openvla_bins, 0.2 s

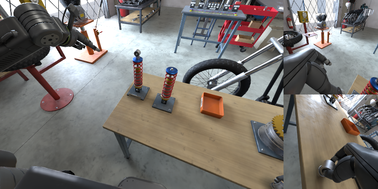R 554 364 450, 0 66 75, -36 -70 62, 2, tips 13 30 104, 13 51 105, 5 37 56, -8 34 50, -18 34 45. L -199 -201 464, 54 17 82, 61 60 -52, 43, tips 13 0 104, 13 -75 107, 5 -36 62, -8 -34 55, -18 -33 50. Base. Camera 616, 0 -66 -75

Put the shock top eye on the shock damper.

128 128 128 128 128 128 0 128 128 128 128 128 128 128 129 126 127 129 127 128 129 127 128 128 128 128 128 128 137 128 128 128 128 128 128 128 128 128 128 128 128 128 128 128 128 128 128
